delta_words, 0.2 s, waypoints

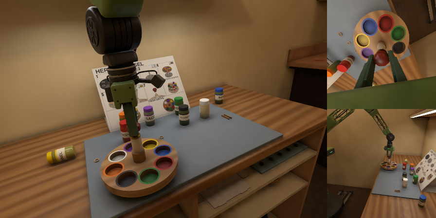R -100 222 396, 0 100 0, 13 0 -99, 34. Base. Camera 372, -4 39 92, 99 11 0

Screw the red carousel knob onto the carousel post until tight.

R left 1 cw 21 close 10 B500500500
